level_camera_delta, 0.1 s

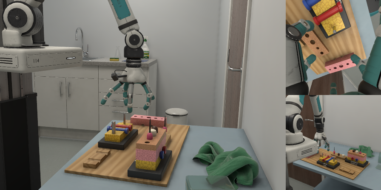R -35 262 1149, -1 100 -1, 11 1 99, 146, tips 0 -73 147, 110 -36 130, 31 43 147, -69 95 129, -51 -17 147. Camera 1170, 0 19 98, 100 -2 0

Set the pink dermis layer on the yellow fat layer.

R525502547501535499499t500500500i502499498m500500500r500500500l499500500
